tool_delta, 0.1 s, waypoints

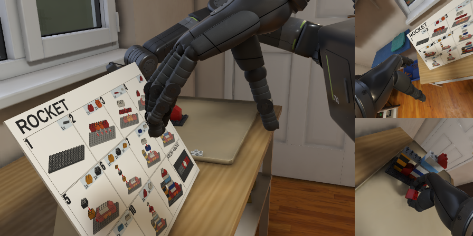R -86 358 1068, 0 100 0, 31 0 95, 26, tips 15 26 124, 23 66 125, 6 67 125, -10 40 62, -21 39 57. L 36 127 364, 0 100 0, 100 0 -10, 96, tips 15 12 123, 21 -106 124, 4 -106 125, -13 -107 122, -28 -104 102. Base. Camera 406, -1 32 95, 100 3 0

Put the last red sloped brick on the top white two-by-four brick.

R500500418499500499486t504532487i498483494m499484493r500500496l501501498 L500500500500500500500 B500500500
